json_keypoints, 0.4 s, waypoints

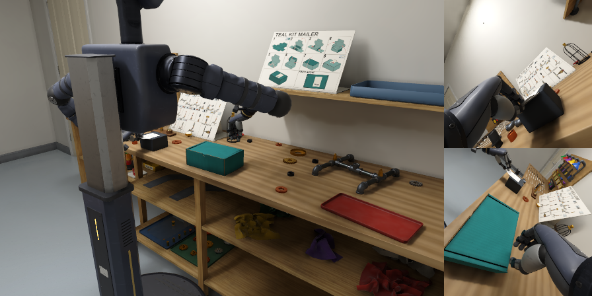R 558 -83 921, 0 0 -100, 22 97 0, 24, tips 15 27 125, 21 66 125, 4 66 125, -13 68 122, -27 69 109. L 434 463 866, 83 12 -54, -55 5 -83, 0, tips 15 -40 124, 21 -53 126, 4 -52 124, -13 -49 122, -27 -49 110. Base. Camera -675 -866 1381, 77 54 -33, 57 -82 -1
{"right": {"points": [558.9, -83.4, 1040.9, 553.5, -104.9, 920.9, 563.3, -61.8, 920.9], "thumb": [15.0, 27.2, 124.6], "index": [21.2, 66.5, 125.2], "middle": [4.0, 66.4, 125.5], "ring": [-12.5, 67.6, 121.5], "little": [-27.1, 69.2, 109.1]}, "left": {"points": [334.2, 448.1, 930.7, 428.3, 463.5, 857.2, 439.4, 462.5, 873.9], "thumb": [15.3, -39.7, 123.9], "index": [21.0, -52.9, 126.4], "middle": [3.9, -52.2, 124.3], "ring": [-12.5, -48.7, 121.9], "little": [-27.5, -49.3, 109.6]}, "base": [0.0, 0.0, 0.000]}

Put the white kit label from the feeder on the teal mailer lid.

{"right": {"points": [555.1, -82.4, 1043.7, 550.1, -103.8, 923.7, 559.9, -61.0, 923.7], "thumb": [15.1, 27.0, 123.8], "index": [21.2, 66.4, 124.6], "ring": [-12.6, 67.0, 121.6], "little": [-27.2, 69.0, 109.1]}, "left": {"points": [276.3, 443.9, 981.0, 370.1, 459.6, 907.2, 381.2, 458.6, 923.8], "thumb": [16.8, -52.0, 118.9], "index": [20.0, -41.9, 122.5], "middle": [4.0, -49.9, 123.4], "ring": [-12.2, -46.3, 121.6], "little": [-27.6, -49.2, 109.6]}, "base": [-0.4, 0.0, 0.002]}
